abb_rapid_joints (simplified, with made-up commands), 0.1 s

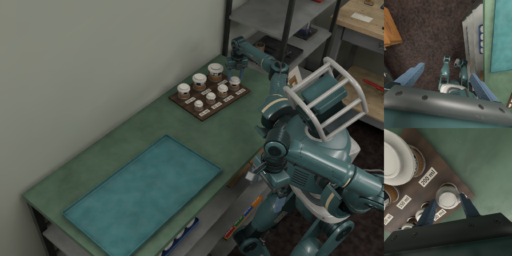R joints 91 132 -91 52 -90 89 -157, -112 -771 80, 0 0 -100, -97 23 0, 56. L joints 156 31 -121 85 -37 105 -134, 377 176 429, 0 0 -100, 0 -100 0, 110. Torso joints 370. Base. Camera 952 791 1422, -34 -65 -67, -90 44 2
T_ROB_R: MoveAbsJ [90.8,132.3,-91.1,52.2,-90.3,89.3,-156.7], v10, fine, tool0;
T_ROB_R: g_MoveTo 55.6;
T_ROB_L: MoveAbsJ [156.3,30.8,-120.7,85.3,-37.4,105.0,-134.0], v10, fine, tool0;
T_ROB_L: g_MoveTo 110.0;
Set_torso [370.4];
Set_base [0.0,0.0,0.0];

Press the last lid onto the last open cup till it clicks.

T_ROB_R: MoveAbsJ [87.5,132.5,-87.7,52.6,-89.1,91.4,-156.6], v150, fine, tool0;
T_ROB_L: MoveAbsJ [156.2,30.9,-120.7,85.5,-37.4,105.0,-134.0], v10, fine, tool0;
Set_base [0.1,0.0,0.0];
